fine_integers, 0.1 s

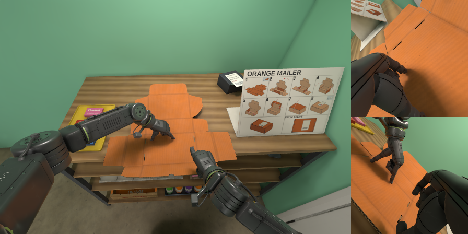R 375 -86 84, 36 9 -93, 89 25 37, 31, tips 13 9 92, 13 70 92, 5 37 63, -8 34 56, -17 33 50. L 532 34 10, 0 1 -100, -3 100 1, 61, tips 12 11 103, 12 -89 104, 5 -37 62, -9 -33 56, -17 -32 50. Base. Head -3 49. Camera 127 -3 631, 65 -3 -76, -5 -100 0
37502,-8580,8435,17403,22859,4334,3138,1289,910,9201,1293,6955,9172,508,3662,6270,-820,3379,5584,-1739,3258,5004,53233,3376,1044,472,-31411,-124,6082,1241,1067,10317,1227,-8890,10375,489,-3659,6221,-856,-3348,5626,-1746,-3236,5033,0,0,0,-515,8608

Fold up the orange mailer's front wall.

35334,-5325,5347,17047,22717,4955,3145,1272,883,9168,1279,6979,9237,564,3662,6230,-825,3384,5623,-1713,3260,5005,53233,3448,184,485,-31376,-359,5945,1286,1049,10337,1309,-8898,10370,487,-3658,6212,-862,-3356,5594,-1764,-3231,5058,-12,-7,-3,-512,8608
